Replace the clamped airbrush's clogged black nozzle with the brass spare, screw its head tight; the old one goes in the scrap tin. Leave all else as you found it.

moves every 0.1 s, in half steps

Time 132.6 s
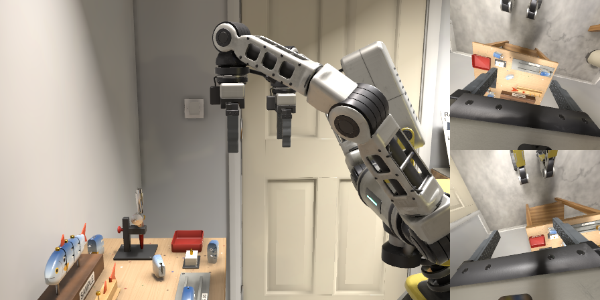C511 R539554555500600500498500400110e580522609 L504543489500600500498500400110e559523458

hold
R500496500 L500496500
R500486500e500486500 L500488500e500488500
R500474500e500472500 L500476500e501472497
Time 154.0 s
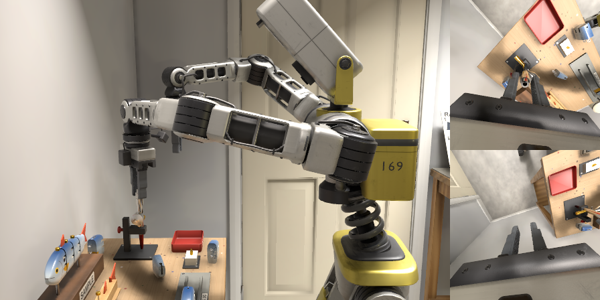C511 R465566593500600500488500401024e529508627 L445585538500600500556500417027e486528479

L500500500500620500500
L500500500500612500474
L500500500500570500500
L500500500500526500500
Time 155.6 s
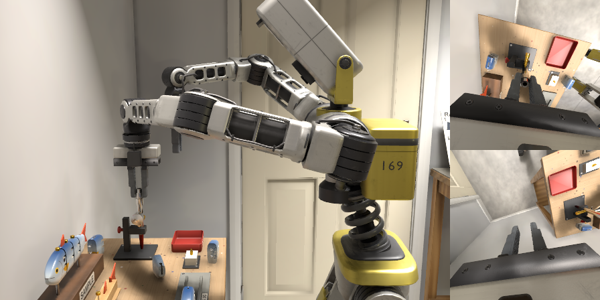C511 R465566593500600500488500401024e529508627 L445584538500600500600500507018e486526479

L500500500500380500500
L500500500500380500500
L500500500500380500500
L500500500500380500500
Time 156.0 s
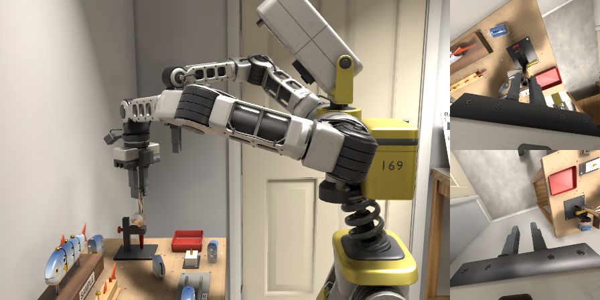C511 R465566593500600500488500401024e529508627 L445584538500600500557500582018e487523480

L500500500500380500500
L500500500500380500500
L500500500500380500500e507484507
L500500500500380500500
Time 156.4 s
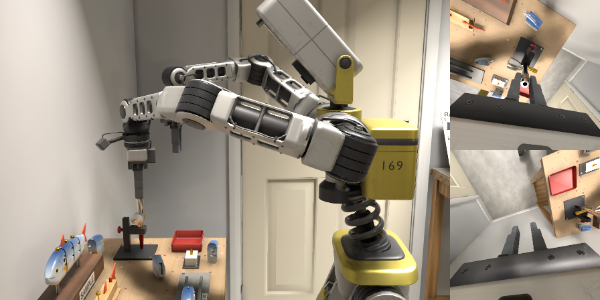C511 R465566593500600500488500401024e529508627 L445584538500600500471500596018e488520482

L500500500500380500500
L500500500500380500500
L500500500500380500500
L500500500500380500500
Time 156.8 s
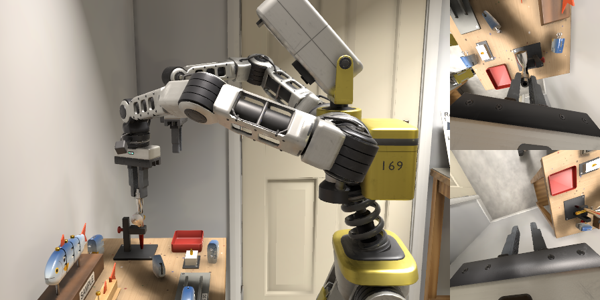C511 R465566593500600500488500401024e529508627 L445584538500600500407500538018e490517483

L500500500500380500500
L500500500500388500500e510484513
L500500500500428500500
hold
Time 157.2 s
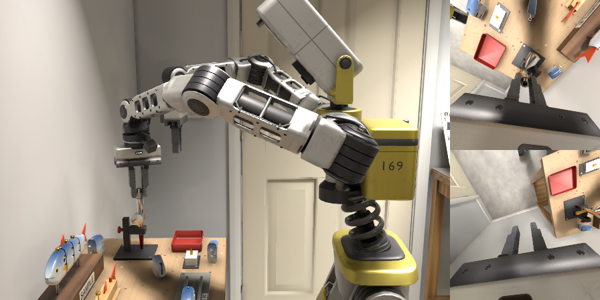C511 R465566593500600500488500401024e529508627 L445584538500600500407500464018e491515485

L500500500500496500500
hold
L500500500500500500510
L500500500500500500508
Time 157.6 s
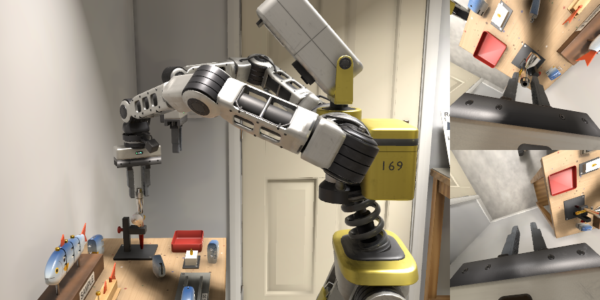C511 R465566593500600500488500401024e529508627 L445584538500600500407500462028e491514485

hold
hold
L500500500500508500500
L500500500500546500500
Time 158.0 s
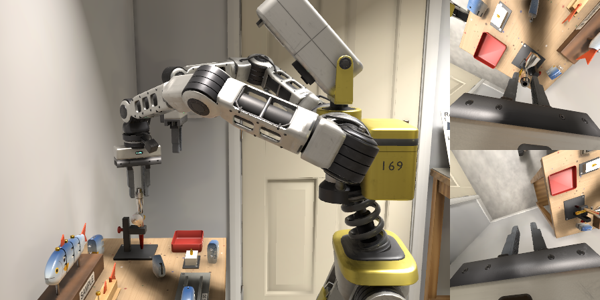C511 R465566593500600500488500401024e529508627 L445584538500600500405500469026e491515485

L500500500500588500500
L500500500500608500500
L498498500500612500500
L500500500500612500500
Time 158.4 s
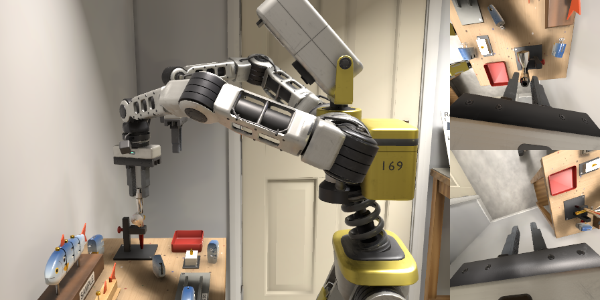C511 R465566593500600500488500401024e529508627 L445584538500600500411500546026e490517483

L500500500500610500500
L500500500500610500500
L500500500500612500500
L500500500500612500500e498506496
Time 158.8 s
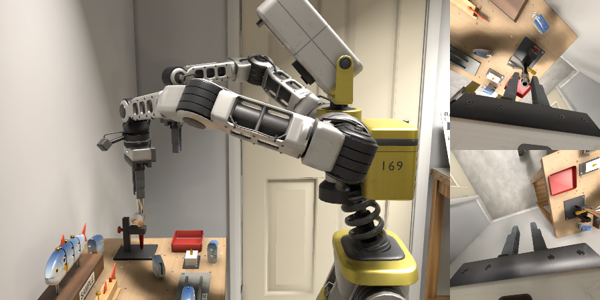C511 R465566593500600500488500401024e529508627 L445584538500600500464500593026e488521482

L500500500500612500500
L500500500500612500500
L500500500500610500500
L500500500502610500500
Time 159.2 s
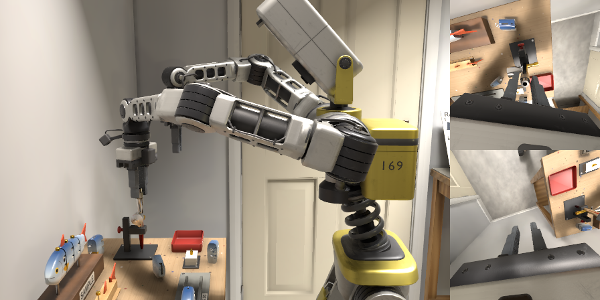C511 R465566593500600500488500401024e529508627 L445584538500600500553500585026e488522481

L500500500502612500500
L500500500500612500500
L500502500500610500500
L500502500500610500500
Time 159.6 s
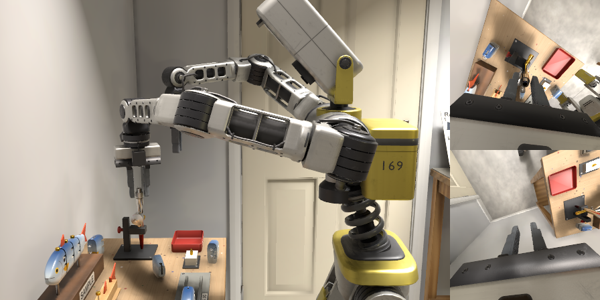C511 R465566593500600500488500401024e529508627 L445584538500600500598500518026e486525480

L498500500500612500500
L500500500500612500500e500502498
L500500500500612500500
L500498500500612500500
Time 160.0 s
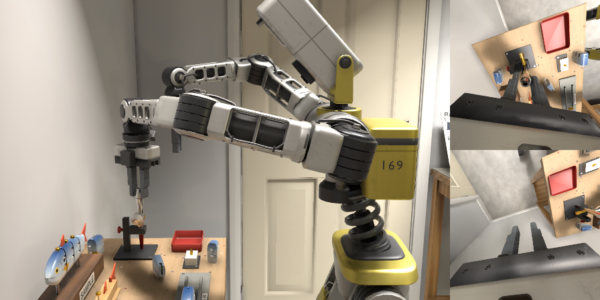C511 R465566593500600500488500401024e529507627 L445584538500600500579500439026e486526479

L500500500500604500474
L500500500500564500500
L500500500502524500500
hold
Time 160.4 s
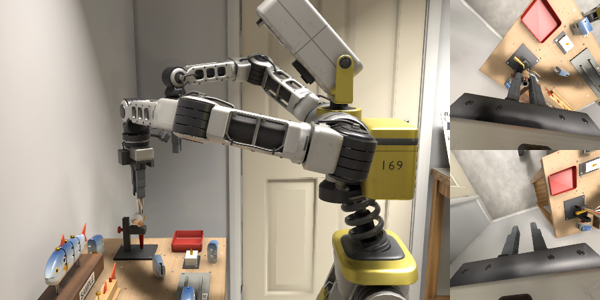C511 R465566593500600500488500401024e529507627 L445584538500600500549500413017e486528479

L500500500500492500500
L500500500500452500500
L500500500500412500500
L500500500500394500500
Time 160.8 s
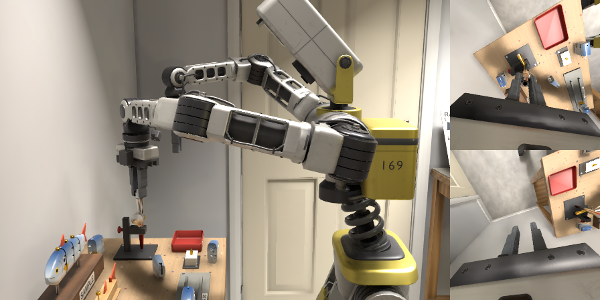C511 R465566593500600500488500401024e529507627 L445584538500600500582500442017e486527479

L500500500500390500500
L500500500500388500500
L500500500500388500500e504486503
L500500500500388500500
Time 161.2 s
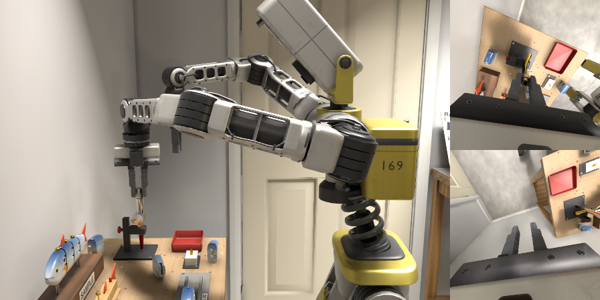C511 R465566593500600500488500401024e529508627 L445584538500600500598500521017e486525479

L500502500500390500500
L498502500500390500500
L498502500500388500500
L498502500500388500500
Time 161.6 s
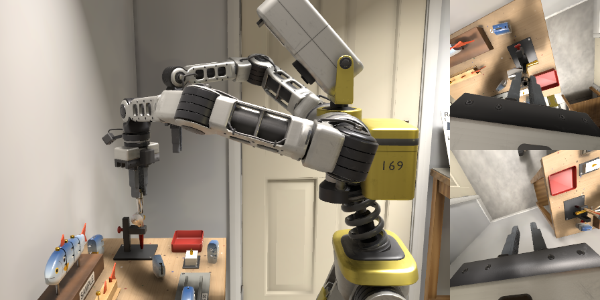C511 R465566593500600500488500401024e529508627 L445584538500600500550500586017e487523480

L498502500500390500500e507484507
L498502500500390500500
L498502500500396500500
L498502500500434500500
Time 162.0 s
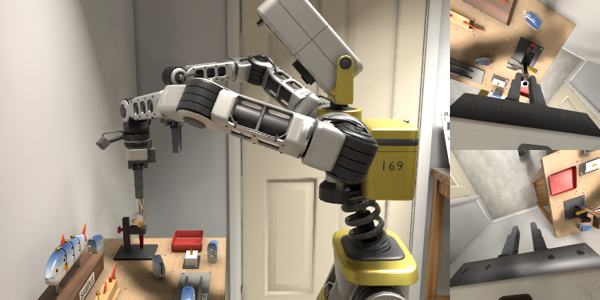C511 R465566593500600500488500401024e529508627 L445584538500600500477500597017e488520481

L498502500500476500500
hold
hold
L498500500500454500500
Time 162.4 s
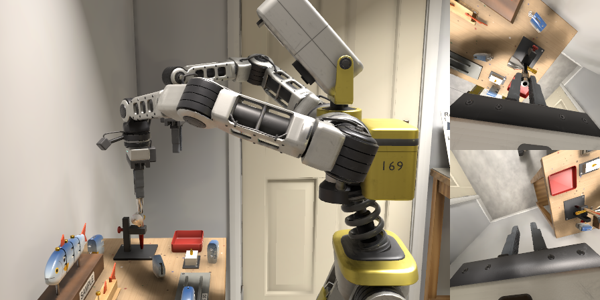C511 R465566593500600500488500401024e529508627 L445584538500600500468500595017e488520482

L498500500500408500500
L498500500500390500500
L498498500500388500500
L498498500500388500500
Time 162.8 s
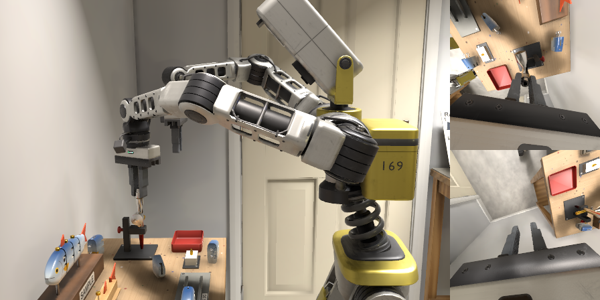C511 R465566593500600500488500401024e529508627 L445584538500600500414500551017e489518483

L500496500500388500500
L500496500500388500500
L500496500500396500500e510482513
L500488500500436500500
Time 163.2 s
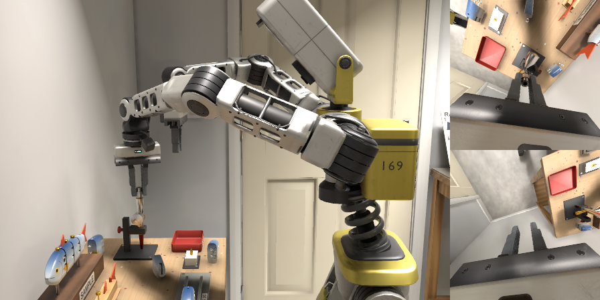C511 R465566593500600500488500401024e529508627 L445583538500600500406500467017e491515485

R500500498 L500476500500476500500
R497500490 L500462500
R491500477 L501448494
R482500454 L504452465500504500500
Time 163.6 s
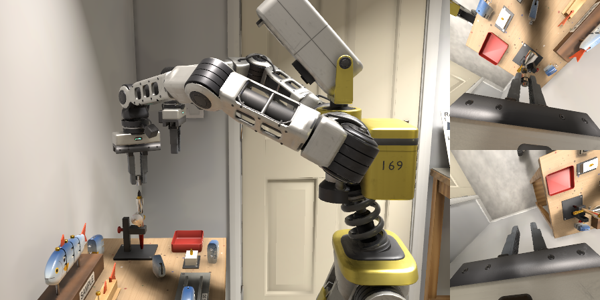C511 R464566589500600500488500401024e527507625 L445574537500600500407500463017e493511485

R476498432 L506468431500506500500
R469498415 L507486406500506500500
R464498406e453490427 L510496398500506498500
R464500402 L510500398500508498500
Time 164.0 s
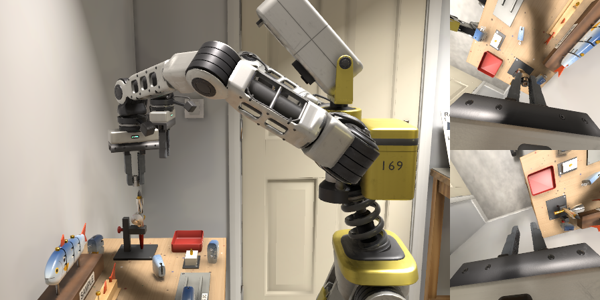C511 R458566573500600500488500401024e518506613 L447571520500600500406500466017e495504468

R464500400 L509502396500508500500
R464500402 L509502396500506500500
R464500404 L509502396498506498500
R464504406 L510500398498508498500e523510412
